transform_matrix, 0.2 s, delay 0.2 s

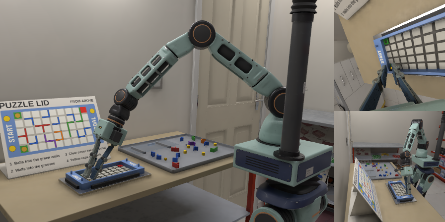R 428 520 55, 1 49 -87, 1 -87 -49, 18. Base. Camera -516 1041 459, 73 -67 -17, -67 -74 3
matrix: 1.000 0.006 0.009 0.428 0.001 -0.869 0.494 0.520 0.011 -0.494 -0.869 0.055; gripper: 0.018
base: 0.000 0.000 0.000

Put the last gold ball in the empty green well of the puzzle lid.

matrix: 1.000 -0.004 0.012 0.436 -0.008 -0.909 0.417 0.450 0.009 -0.417 -0.909 0.079; gripper: 0.025
